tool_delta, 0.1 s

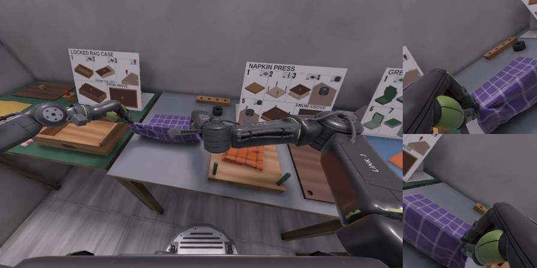R -33 383 374, -26 90 34, -6 -36 93, 0, tips 13 39 125, 21 48 125, 4 48 126, -13 47 122, -28 49 109. L -299 379 416, 36 90 23, -38 37 -85, 0, tips 12 -41 125, 21 -49 125, 4 -47 126, -12 -47 122, -27 -49 110. Base. Head 0 48. Camera 502, 0 74 67, 100 0 0

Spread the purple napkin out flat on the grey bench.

R503472511504500496500t503514496i500493498m500495498r500500500l500500500 L503529511496500506500t504486495i499508497m501503498r500500500l500499500 B500500500
